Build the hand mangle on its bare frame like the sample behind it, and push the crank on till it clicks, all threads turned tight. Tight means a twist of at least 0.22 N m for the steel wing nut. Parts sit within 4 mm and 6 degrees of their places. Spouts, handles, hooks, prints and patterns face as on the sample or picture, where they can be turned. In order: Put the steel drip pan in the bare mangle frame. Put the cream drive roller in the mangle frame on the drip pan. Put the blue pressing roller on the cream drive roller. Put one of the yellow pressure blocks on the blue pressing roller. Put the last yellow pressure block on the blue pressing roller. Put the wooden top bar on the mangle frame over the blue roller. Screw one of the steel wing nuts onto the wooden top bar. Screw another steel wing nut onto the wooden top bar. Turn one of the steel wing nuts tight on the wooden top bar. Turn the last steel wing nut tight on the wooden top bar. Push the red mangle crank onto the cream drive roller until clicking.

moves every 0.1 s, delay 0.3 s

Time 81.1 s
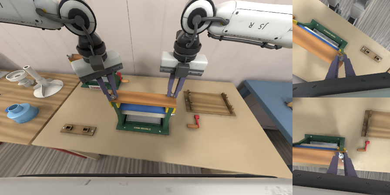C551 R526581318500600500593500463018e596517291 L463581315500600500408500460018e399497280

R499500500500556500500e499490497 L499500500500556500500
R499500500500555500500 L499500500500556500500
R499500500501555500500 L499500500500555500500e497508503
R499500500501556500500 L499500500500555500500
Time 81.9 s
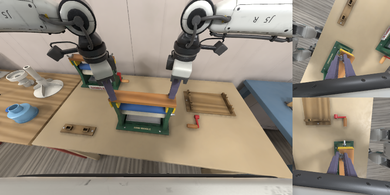C551 R526581318500600500453500412018e596511289 L463581315500600500470500595018e396507283

R499500500500556500500 L499500500500555500500
R499500500500556500500 L499500500500556500500e499507502
R499500500500556500500 L499500500500556500500
R499500500500555500500e495487496 L499500500500555500500
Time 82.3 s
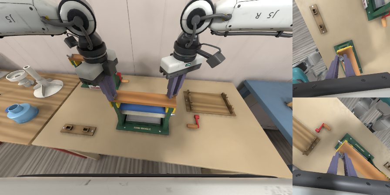C551 R526581318500600500403500475018e595507288 L463581315500600500551500586018e395511284

R499500500500555500500 L499500500500555500500
R499500500500556500500 L499500500500556500500e499505501
R499500500500556500500 L499500500500556500500
R499500500500555500500 L499500500500556500500
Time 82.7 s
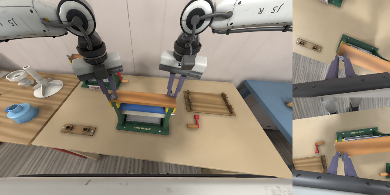C551 R526581318500600500417500556018e593502286 L463581315500600500598500520018e394514285

R499500500500555500500 L499500500500555500500
R499500500500553500528e493486494 L499500500500552500528e500505502
R499500500500538500500 L499500500500538500500
R499500500500521500500 L499500500500522500500
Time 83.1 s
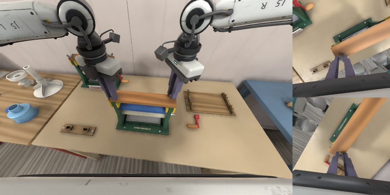C551 R526581318500600500486500599018e591497284 L463581315500600500580500441018e394517286

R499500500500509500500 L499500500500510500500
R499500500500503500500
hold
hold
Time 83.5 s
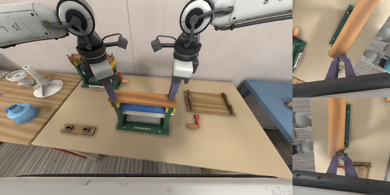C551 R526581318500600500524500597041e590494283 L463581315500600500551500414037e394518286

L501500500
hold
hold
R500500500500477500500 L500500500500477500500
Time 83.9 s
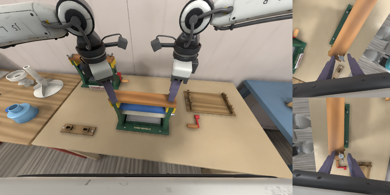C551 R526581318500600500525500597046e590494283 L463581315500600500551500414046e394518286

R500500500500453500500 L500500500500453500500e502493499
R501500500500445500500 L500500500500445500500
R500500500500445500500 L500500500500445500500
R500500500500445500500 L500501500500445500500e501492498
R500500500500444500500 L500500500500444500500
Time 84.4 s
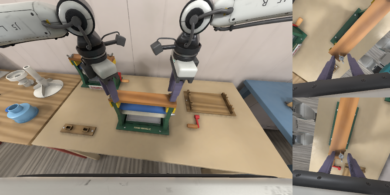C551 R526581318500600500480500598046e592498285 L463581315500600500583500445046e394516286

R500500500500444500500e503508503 L500499500500444500500
R500501500500445500500 L500500500500445499500
R500500500501445500500 L500500500500445499500e500492497
R500500500500445500500 L500500500500444500500
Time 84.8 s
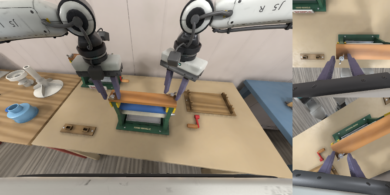C551 R526581318500600500414500551046e594503287 L463581315499600500597500525046e394513285

R500500500500444500500 L501500500500444500500
R500501500500444500500 L500500500500445500500e502491497
R500500500500445500500 L500500500500445500500
R500500500500445500500e501506502 L500500500500445500500
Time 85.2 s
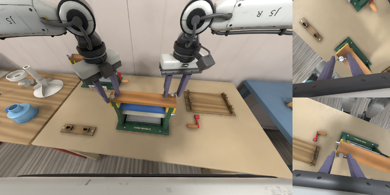C551 R526581318500600500404500471046e595508288 L463581315500600500546500589046e395510284

R500500500500445500500 L500500500500444500500
R500500500500445500500 L500500500500444500500e502489496
R500500500500444500500 L500500500500445500500
R500500500500444500500 L500500500501445500500
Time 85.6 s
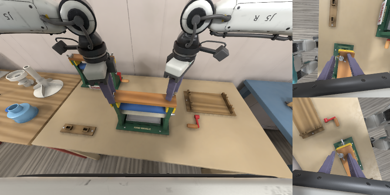C551 R526581318500600500458500409046e596511289 L463581315500600500465500594046e396506283

R500500500500445500500 L500500500501445500500e503489496
R500500500500445500500 L500500500500445500500
R500500500500444500500e501505501 L500500500500444500500
R500500500500444500500 L500500500500444500500
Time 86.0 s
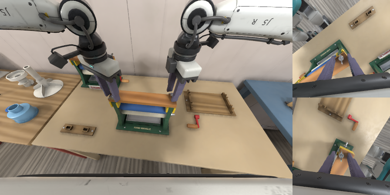C551 R526581318500600500539500408046e596515290 L463581315500600500407500537046e397501281

R500500500500445500500 L500499499500445500500e506486494
R500500499500445500500 L500500500500445500500
R500500500500445500500 L500500500500445500500
R500501500500445499500e499504502 L500500500500445500500
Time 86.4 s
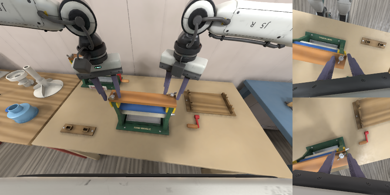C551 R526581318499600500595501468046e597518291 L463581315500600500411500455046e400496279

R500500500500444499500 L500500500500444500500
R500500500500447500460 L500500500500447500460
R500500500500462500460 L500500500500462500460e509488494
R500500500501479500460 L500500500500479500460
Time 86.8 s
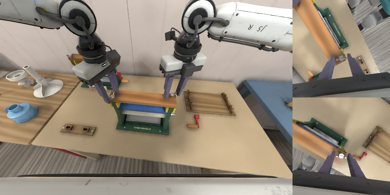C551 R526582318500600500587500548046e596521292 L463582315500600500473500404046e403491277

R499500500500491500500 L500500500500491500500
R500500500500497500460 L500499501500498500470
R500500500500500500477 L500500500500500500500
hold
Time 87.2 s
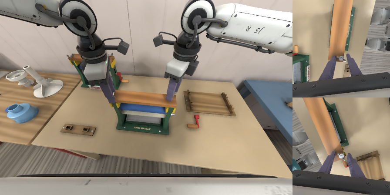C551 R526581318500600500554500584033e596523292 L463581315500600500522500402020e405487276

hold
hold
R499500499500523500500e500495499 L500500500500523500500
R499500499500546500500 L500500500500547500500
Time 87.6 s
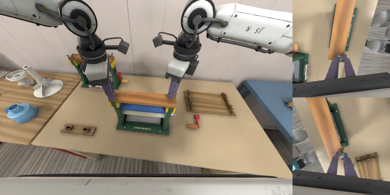C551 R526581318500600500554500584018e596523292 L463581315500600500523500403018e405487275

R499501499500555500500 L500500500500555500500
R499501499500556500500e501493498 L500500500500555500500
R499501499500556500500 L500500500500556500500
R499501499500556500500 L500500500500556500500
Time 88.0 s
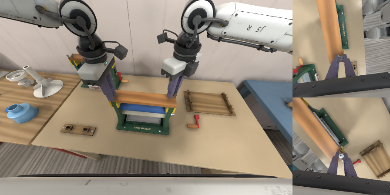C551 R526581318500600500590500544018e596521292 L463581315500600500468500405018e402491277

R499501499500556500500 L500500500500555500500e495511504
R499501499500555500500 L500500500500555500500
R499501499500555500500e499491498 L500500500500556500500
R499501499500556500500 L500500500500556500500
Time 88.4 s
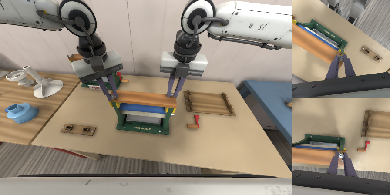C551 R526581318500600500593500463018e596518291 L463581315500600500408500460018e399497280

R499501499500556500500 L499500500500555500500
R499501500500556500500 L499500500500555500500e497509503
R499501500500556500500 L499500500500556500500
R499501500500556500500e499489497 L499500500500556500500
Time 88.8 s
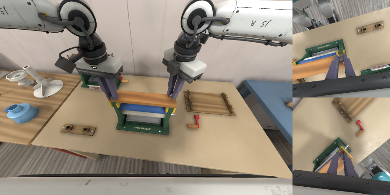C551 R526581318500600500535500406018e596515290 L463582315500600500409500542018e397503282

R499501500500556500500 L499500500500555500500
R499501500500556500500 L499500500500555500500
R499501500500555500500 L499500500500556500500e499507502
R499501500500555500500 L499500500500556500500
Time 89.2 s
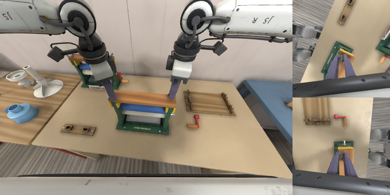C551 R526582318500600500453500412018e596511289 L463582315500600500470500595018e395507283

R499501500500556500500e497489497 L499500500500555500500
R499501500500556500500 L499500500500555500500
R499501500500555500500 L499500500500556500500
R499501500500555500500 L499500500500556500500e499506501
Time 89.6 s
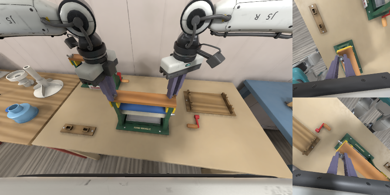C551 R526582318500600500403500475018e595507288 L463582315500600500551500586018e395511284

R499501500500556500500 L499500501500555500500
R499501500500556500500e494486496 L499500501500555500500
R499501500500555500500 L499500501500556500500
R499501500500555500500 L499500501500556500500
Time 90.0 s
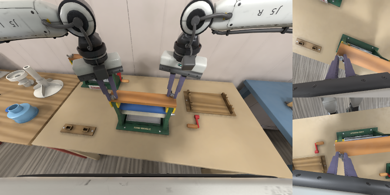C551 R526581318500600500417500556018e594503287 L463582315500600500598500520018e394514285

R499501500500556500500 L499500501500555500500e499506501
R499501500500553500528 L500500501500552500528
R499501500500538500500 L500500501500538500500
R499501500500521500500 L500500500500522500500
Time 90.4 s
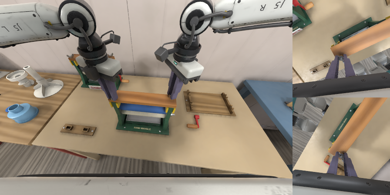C551 R526582318500600500486500599018e591497285 L463582315500600500580500440018e394517286

R499501500500509500500 L500500500500510500500
L500500500
R501499500
R501499500500500500500
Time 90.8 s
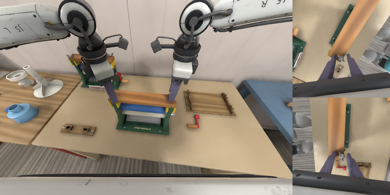C551 R526582318500600500525500597046e590495284 L463582315500600500551500414046e394519286

hold
hold
R500500500500478500500 L500500500500477500500e500493498
R500500500500455500500 L500500500500455500500
R500500500500447500500 L500500500500448500500
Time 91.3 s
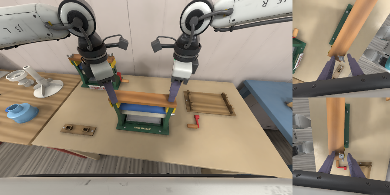C551 R526582318500600500525500597046e590495283 L463582315500600500551500414046e394519287

R500500500500447500500e503509504 L500500500500447500500
R500501500500447500500 L500500500500447500500
R500500500500447500500 L500500500500447500500
R500500500500447500500 L500500500500447500500e501490497
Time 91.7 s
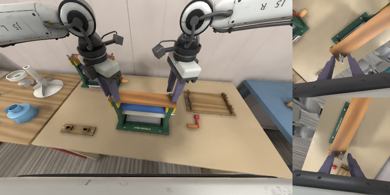C551 R526582318500600500463500593046e592499285 L463582315500600500592500461046e394516286

R500500500500447500500 L500500500500447500500
R500500500500447500500 L501500499500447500500
R500500500501447500500e503508502 L500500500500447500500
R500501500500447500500 L500500500500447500500
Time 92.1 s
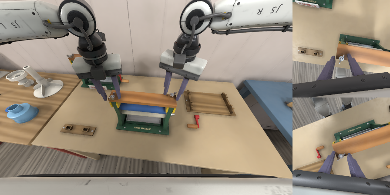C551 R526582318500600500408500538046e594505287 L463582315500600500592500539046e395512285

R500500500500447500500 L500500500501447500500e501491497
R500500501500447500500 L500500500500447500500
R500500500500450500460 L501499500500449500460
R500501500500463500460 L500500500500463500460
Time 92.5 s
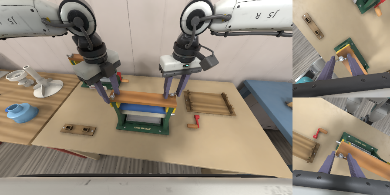C551 R526582318500600500408500460046e595509289 L463582315500600500536500593046e395509284

R500500500500479500460 L500500500500479500460
R500500500500491500463 L500500500500491500500
L500500500500498500460
L500500500501500500479
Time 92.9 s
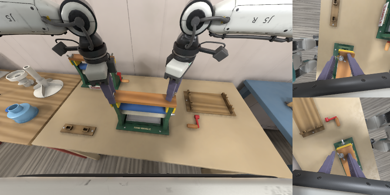C551 R526582318500600500450500413027e596512289 L463582315500600500474500597046e396508284

Le499497498
hold
hold
R500500499500523500500e499493498 L499500500500523500500
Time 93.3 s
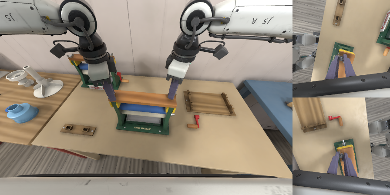C551 R526582318501600500454501411018e596512289 L463582315500600500469500595018e396507283

R500500499500545500500 L499500500500547500500
R500500499500553500500 L499500500500555500500
R499500499500554500500 L500500500500555500500e498508502
R499500499500555500500e498488496 L500500500500555500500
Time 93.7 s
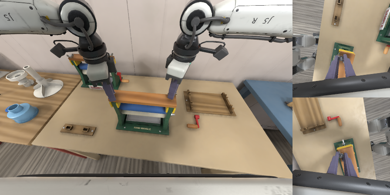C551 R526582318501600500435501424018e595510289 L463582315500600500492500600018e395509284

R499499499500555500500 L500500500500556500500
R499499499500554500500 L499500500500556500500
R499499499500554500500 L499500500500555500500e499505501
R499499499500554500500 L499500500500555500500
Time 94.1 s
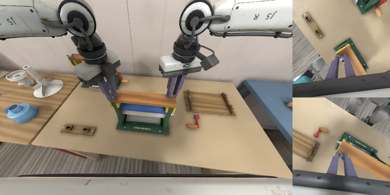C551 R526582318501600500400501495018e594506288 L463582315500600500569500573018e394512285

R499499499500553500500 L499500500500554500500
R498499499500546500500e496488495 L499500500500548500500
R498499499500538500500 L499500500500540501500
R498499499500531500500 L499500500500533501500
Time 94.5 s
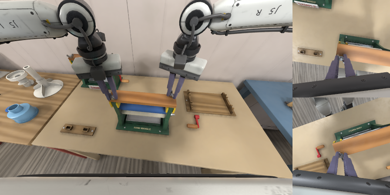C551 R526582318500600500428501569018e593502286 L463582315500600500600500499018e394515285

R498499499500526500500 L499500500500528500500e501501501
R498499499500521500500 L499500500500522500500
R498499500501516500500 L499500500500517500500
L499500500500512500500
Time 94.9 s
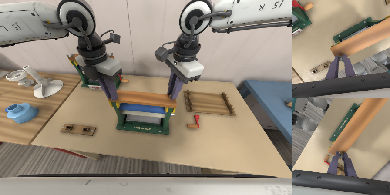C551 R526582318500600499472501596018e591498285 L463582315500600500586500449018e394517286

R498499500500505500500
hold
hold
R498499499500503501528 L499499500500504500528
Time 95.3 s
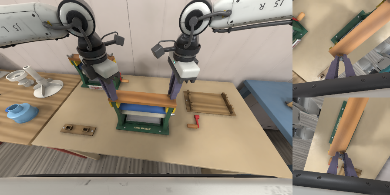C551 R526582318500600500487500599018e591497285 L463582315500600500577500436018e393518286

R498498499
R498498499500502500500
hold
R500499500
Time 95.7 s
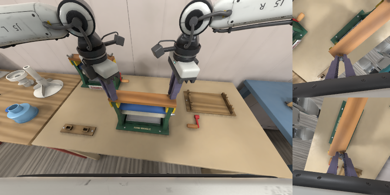C551 R526582318500600500488500599018e591497284 L463582315500600500577500436018e393518286

R501499501 L501498500
R501492501 L501492500
R500485500 L500485499
R502482501500499500500 L498480499
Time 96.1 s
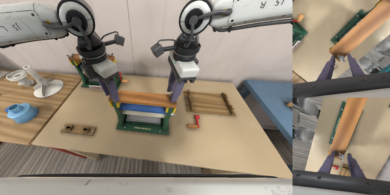C551 R526581318500600500490500599046e591497284 L463581315500600500575500434046e394517286

R508485503500497500484 L495478498500500500524
R519498507500492500500 L487484493500498500500
R529513509500486500500 L478492488500496500500
R535526507500480500500 L469494484500494500500e474499476
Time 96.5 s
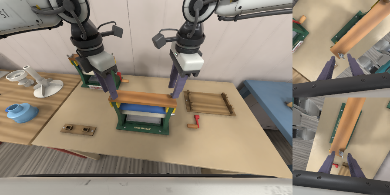C551 R528575318500600500488500599046e593495283 L462573315500600500574500433046e393515285

R537533504500475500500 L464493482500493501500
R536536499500471500500 L470493485500495501500
R534538496501470500500 L480496490499497500500
R533539493501470500500e523520488 L490498495499498500500
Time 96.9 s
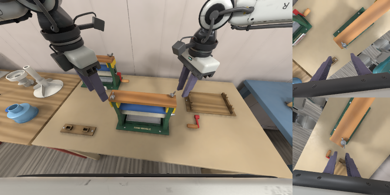C551 R542584321500600499460500592030e604503280 L450570308500600501580500440070e383514275

R532539492500469499500
R532538492500469499500
R531539492500470500500
R530538492500471500500
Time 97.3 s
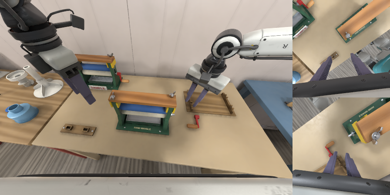C551 R557601319500600500424500565030e614513275 L444569305501600500582500442070e379516270

R528534493500472500500e517524484
R522526494500478500500e513521487
R515518496501485500500
R507509498
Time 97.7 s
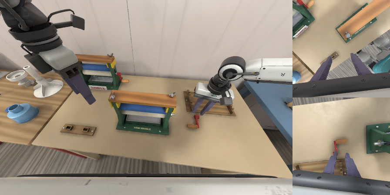C551 R570617315500600499403500525030e622523269 L444569305500600500582500442070e379516271

R502503499500498499500
hold
hold
R500507500
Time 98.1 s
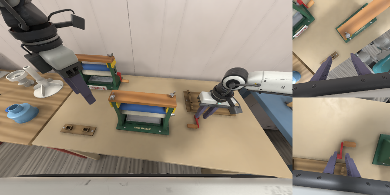C551 R574623314500600500401500512030e625527266 L444569305500600500582500442070e379516271

R500516500
R500524500e499514504
R500528500e499517504
R500525500
